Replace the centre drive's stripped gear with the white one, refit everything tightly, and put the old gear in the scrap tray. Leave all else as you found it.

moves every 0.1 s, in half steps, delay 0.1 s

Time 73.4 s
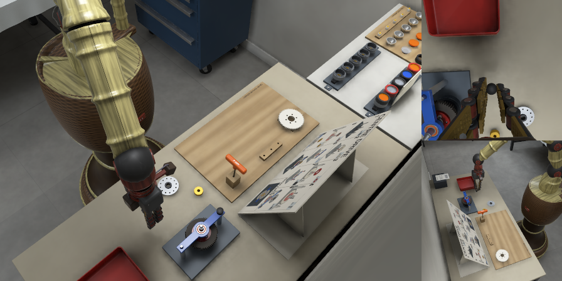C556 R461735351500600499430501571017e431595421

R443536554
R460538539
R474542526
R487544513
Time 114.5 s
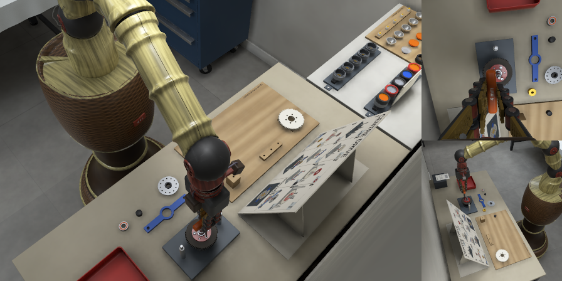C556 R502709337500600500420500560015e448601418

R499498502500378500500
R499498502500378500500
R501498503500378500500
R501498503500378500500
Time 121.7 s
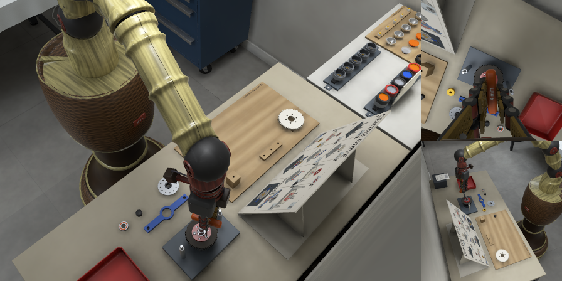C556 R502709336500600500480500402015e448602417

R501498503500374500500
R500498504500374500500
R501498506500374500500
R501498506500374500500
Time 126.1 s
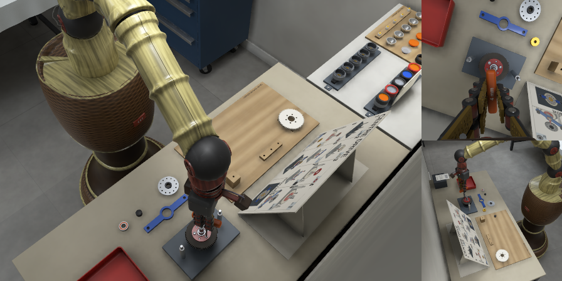C556 R502709337500600500537500593015e448602418

hold
R498498503500450500500
R498498503500402500500
R498498503500376500500
R499498502500376500500
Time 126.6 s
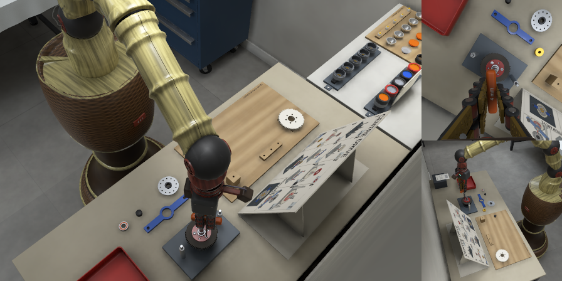C556 R502709337500600500505500600015e447601418

R499498502502374501500
R499498502502374501500
R499498502500374500500
R498498503500376500500
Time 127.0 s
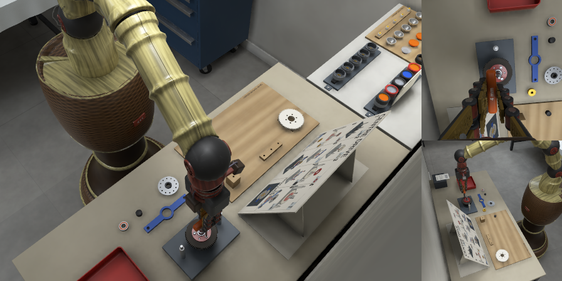C556 R502709337500600500426500567015e448602418

R499498502500376500500
R499498502500374500500
R499498502500374500500
R499498502500374500500
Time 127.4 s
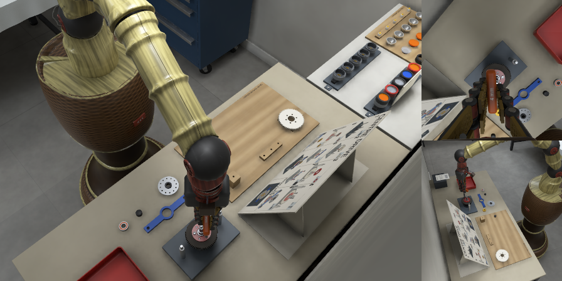C556 R502709336500600500403500474015e447602418

R501498503500374500500
R501498503500374500500
R501498503500376500500
R501498503500376500500
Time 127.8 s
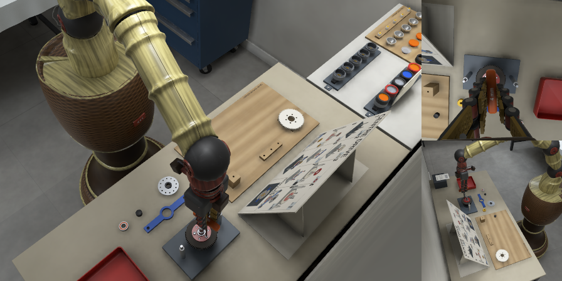C556 R502709336500600500449500414015e447602418

R501498503500374500500
R501498503500374500500
R501498503500374500500
R501498503500374500500
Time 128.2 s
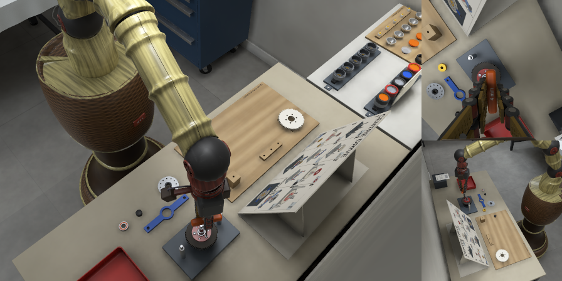C556 R502709336500600500534500406015e448602418

R501498506500374500500
R501498506500374500500
R500498504500376500500
R500498504500384500500
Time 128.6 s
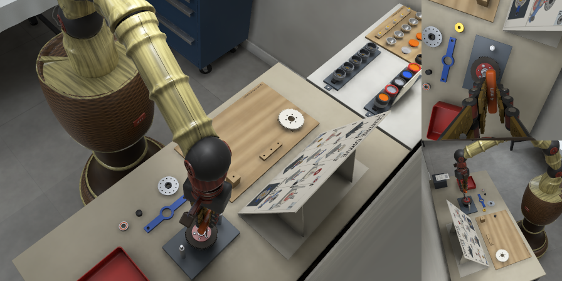C556 R502709336500600500595500468015e448602418

R500498504500424500500
R500498504500468500500
hold
hold
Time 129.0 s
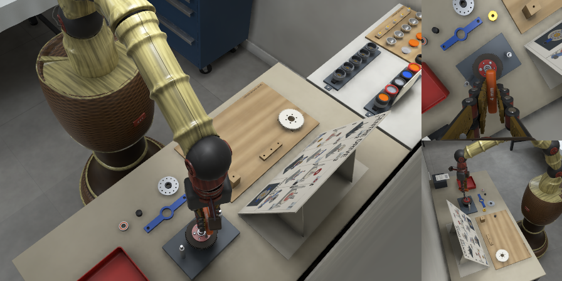C556 R502709336500600500597500523015e448602418

R498490503500510500500
R498484503500526500500
R499482502500564500500
R499488502498598499500
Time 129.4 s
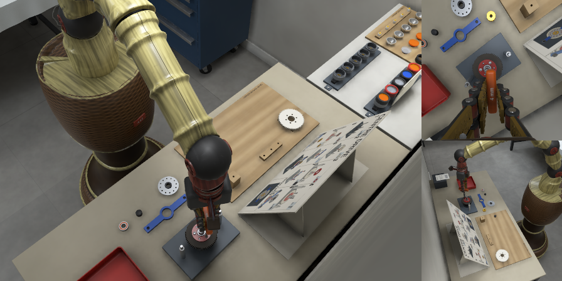C556 R502707336500600500599500511015e447601418

R499496502498616499500
R499498502498618499500
R499496502500620500500
R499496502500620500500
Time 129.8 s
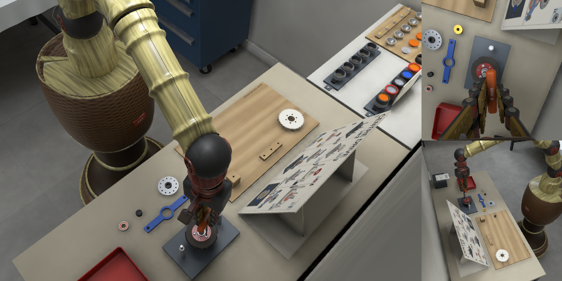C556 R502707336500600500583500444015e447601418

R498496503500620500500
R498496503498618499500
R498496503498618499500
R498496503499620497500
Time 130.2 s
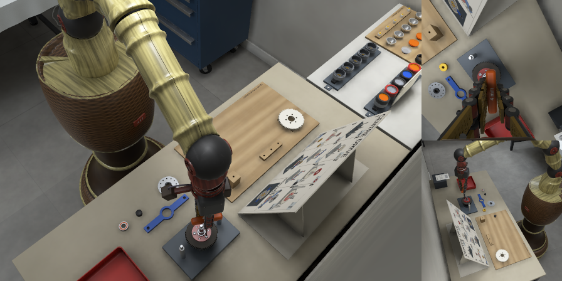C556 R502707336500600500513500401015e447601418

R498498503501620498500
R498496503500620500500
R500498504500620500500
R500496504498620499500
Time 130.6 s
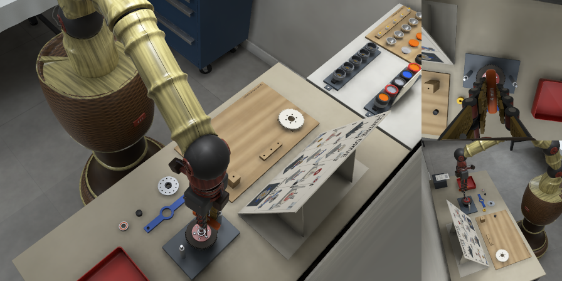C556 R502707336500600500435500424015e447601418

R500496504498620499500
R498496503500620500500
R500498504501618498500
R500498504501618498500
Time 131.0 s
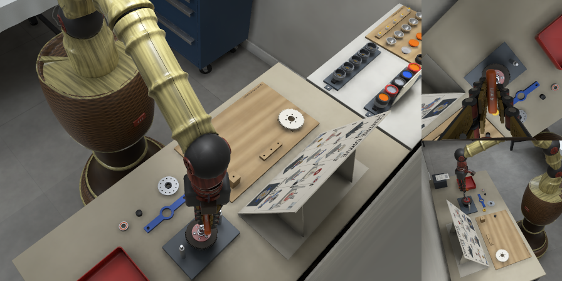C556 R502707336500600500400500499015e447601418

R500496504498620499500
R500496504498620499500
R500496504498620499500
R501496503500620500500
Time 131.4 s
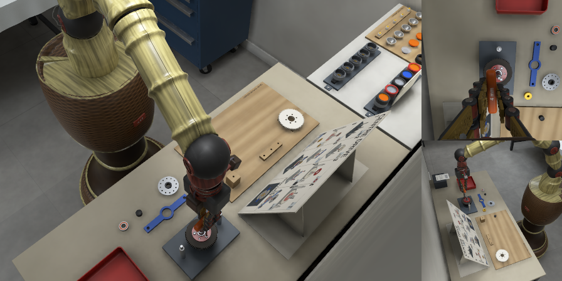C556 R502707337500600500433500574015e447601418

R501496503500620500500
R501498503500614500500
R499498502498590499500
R498498503498560499500
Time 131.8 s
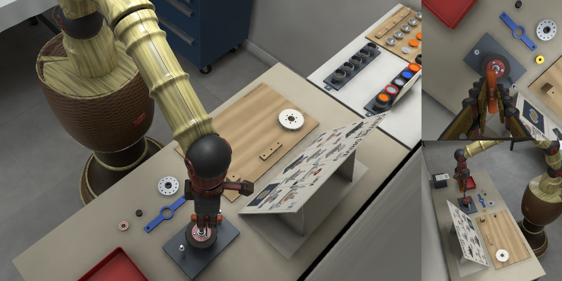C556 R502708337500600500510500600015e447601418

R498500503500530500500
R500504504
R501504503500502500500
hold
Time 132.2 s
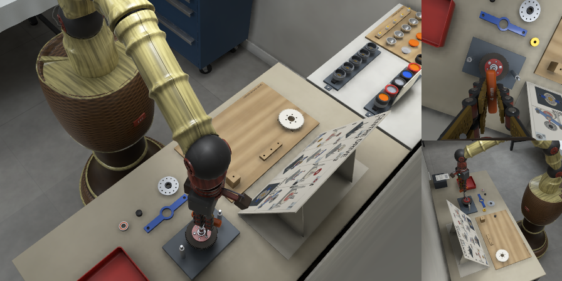C556 R502709337500600500537500593015e448602418

hold
R498498503500450500500
R498498503500400500500
R498498503500376500500
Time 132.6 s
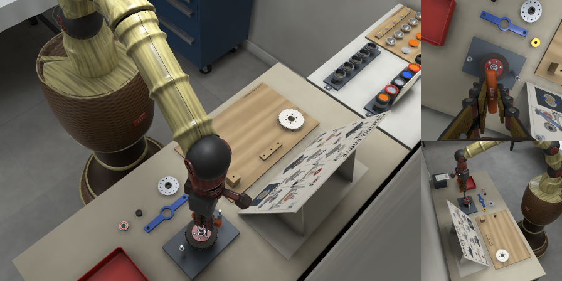C556 R502709337500600500527500596015e448602418

R498498503500376500500
R499498502500376500500
R499498502502374501500
R499498502502374501500
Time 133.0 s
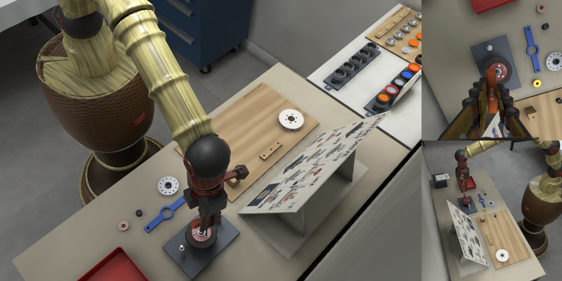C556 R502709337500600500443500582015e447601418

R499498502500374500500
R498498503500374500500
R499498502500374500500
R499498502500376500500
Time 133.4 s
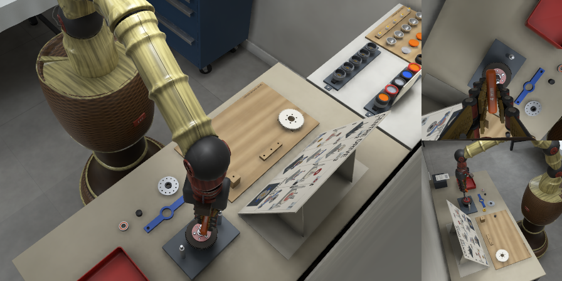C556 R502709336500600500400500507015e447602418

R499498502500376500500
R501498503500374500500
R501498503500374500500
R501498503499374502500
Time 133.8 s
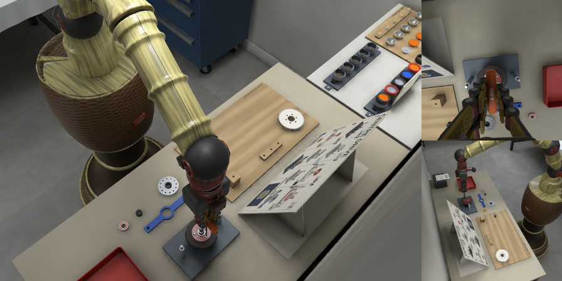C556 R502708336500600500440500420015e447602418

R501498503500374500500
R501498503500374500500
R501498503500376500500
R501498503500376500500
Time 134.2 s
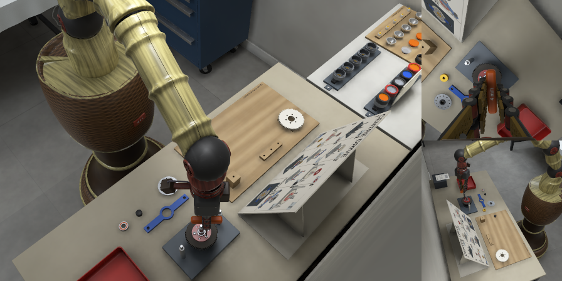C556 R502708336500600500513500401015e447602418

R502498504500374500500
R500498504500374500500
R500498504500374500500
R500498504500374500500
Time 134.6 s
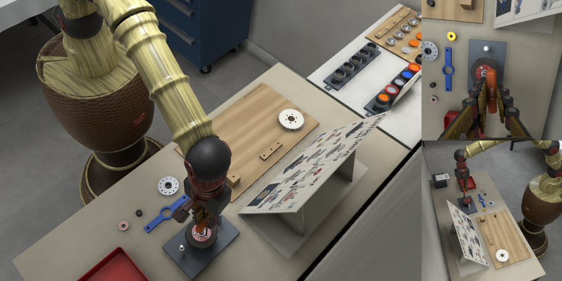C556 R502708336500600500590500457015e448602418

R500498504500382500500
R500498504500424500500
R500498504500470500500
hold
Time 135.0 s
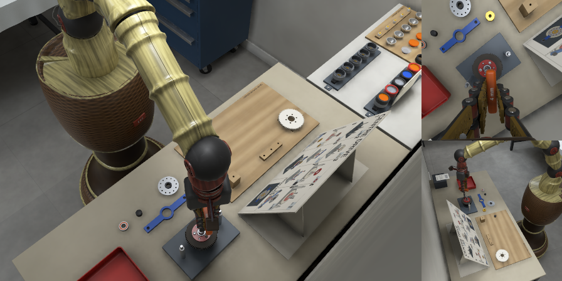C556 R502708336500600500598500521015e448602418

hold
R500490504500510500500
R498484503500526500500
R499482502500562500500
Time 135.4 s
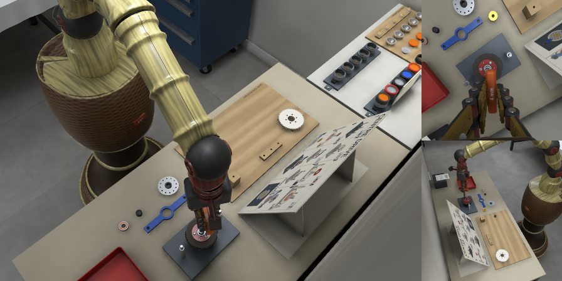C556 R502708336500600500598500521015e448602418

R499490502498598499500
R499496502498616499500
R499498502498618499500
R499496502500620500500
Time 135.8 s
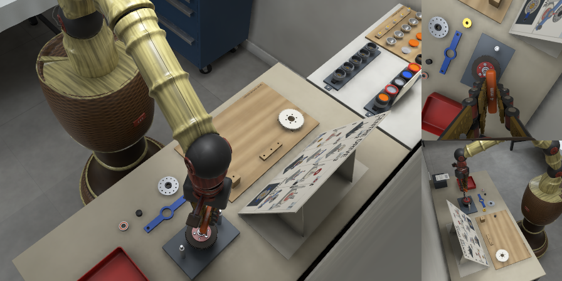C556 R502707336500600500588500453015e447601418

R499496502501620498500
R499496502500620500500
R498496503498620499500
R498496503498618499500
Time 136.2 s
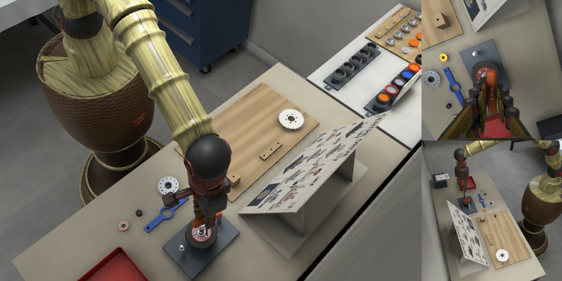C556 R502707336500600500534500406015e447601418

R498496503498618499500
R498496503500620500500
R500498504501620498500
R500498504501620498500
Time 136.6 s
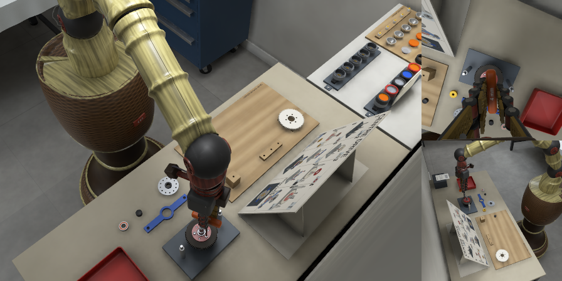C556 R502707336500600500452499412015e447601418

R498496503500620500500
R498496503500620500500
R500496504498620499500
R500496504498620499500
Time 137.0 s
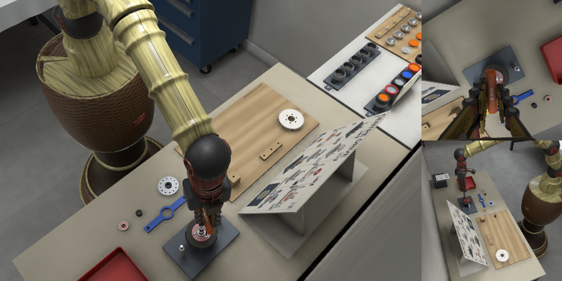C556 R502707336500600500402500478015e447601418

R500496504498618499500
R500496504500618500500
R500498504500620500500
R500496504498620499500
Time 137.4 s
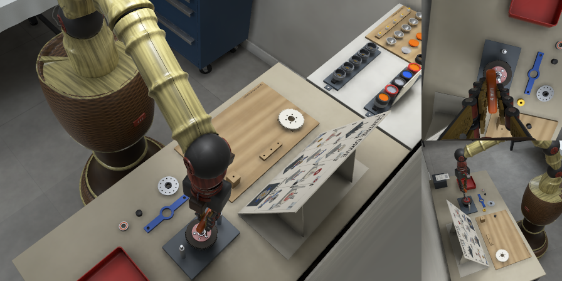C556 R502707337500600500419500558015e447601418

R500496504498620499500
R501496503499620497500
R499496502501614498500
R499498502500590500500
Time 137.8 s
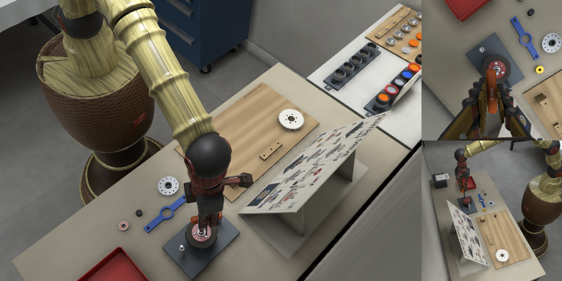C556 R502707337500600500490500599015e447601418

R501498503500560500500
R500502504498530499500
R500506504
R498504503500502500500
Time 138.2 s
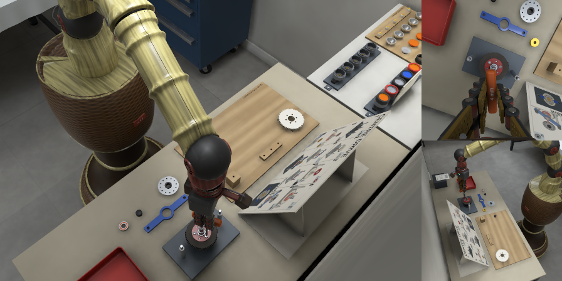C556 R502708337500600500537500593015e447601418

hold
hold
hold
R500498504500450500500
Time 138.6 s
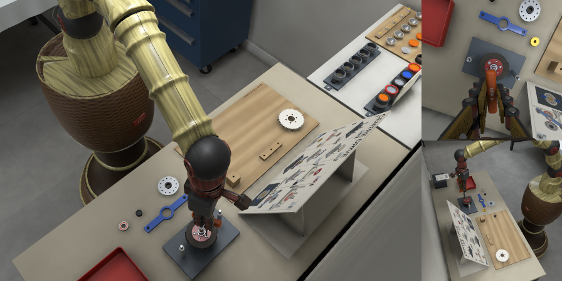C556 R502708336500600500537500593015e448602418

R498498503500402500500
R498498503500376500500
R498498503500374500500
R498498503500374500500
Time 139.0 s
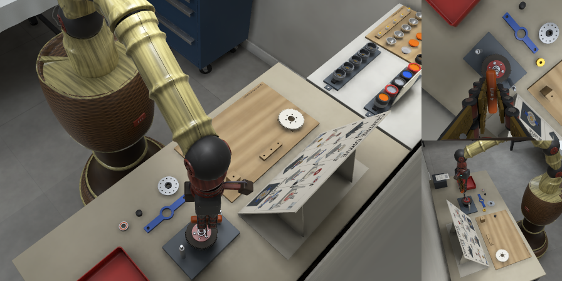C556 R502708337500600500484500599015e447602418

R498498503500376500500
R499498502500376500500
R499498502500374500500
R499498502500374500500
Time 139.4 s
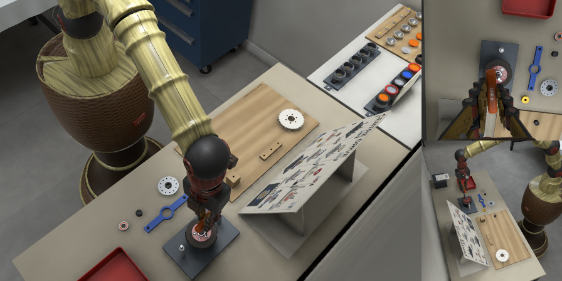C556 R502708337500600500413500550015e447601418

R499498502500374500500
R499498502500374500500
R499498502500374500500
R501498503500376500500
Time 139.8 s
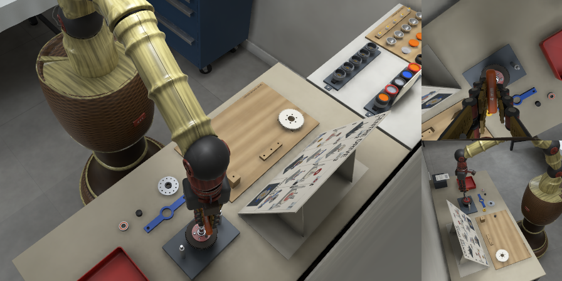C556 R502708336500600500407500464015e447602418

R501498503499376502500
R501498503499374502500
R501498503500374500500
R501498503500374500500
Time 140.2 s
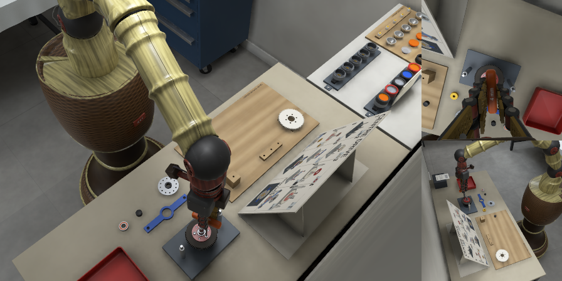C556 R502708336500600500480500402015e447602418

R501498503500374500500
R501498503500374500500
R501498503500374500500
R500498504500376500500
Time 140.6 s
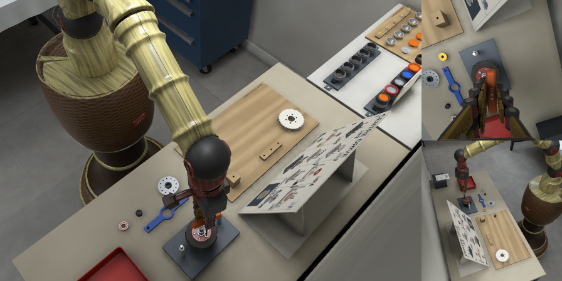C556 R502708336500600500554500416015e448602418

R500498504500376500500
R500498504500374500500
R500498504500382500500
R500498504500424500500
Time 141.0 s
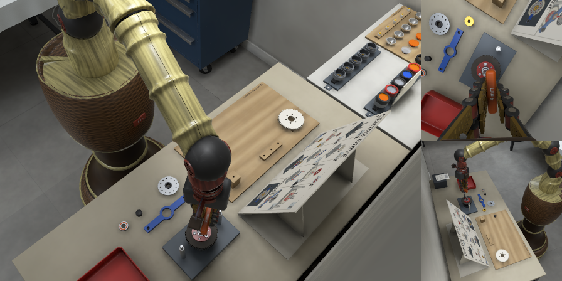C556 R502708336500600500599500489015e448602418

R500498504500470500500
R500498504500494500500
hold
hold
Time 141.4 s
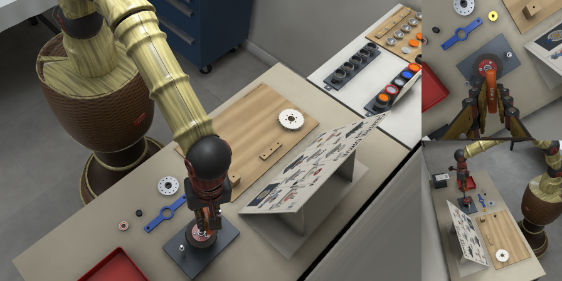C556 R502708336500600500597500523015e448602418

R498490503500512500500
R498484503500526500500
R499482502500562500500
R499490502498596499500
